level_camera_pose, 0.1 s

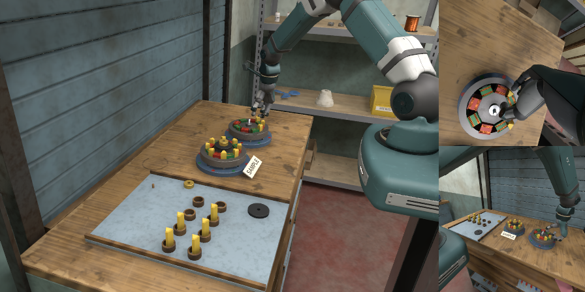R 155 498 1211, -38 80 -46, 51 60 61, 19, tips 19 20 116, 18 65 108, 6 43 74. Base. Camera 571, 1 46 89, 100 -3 0
R539625553462580454551560561019t500500500i500500500m500500500 B500500500

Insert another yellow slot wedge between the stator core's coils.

R538618550462580453550560562020t498501491m500500499
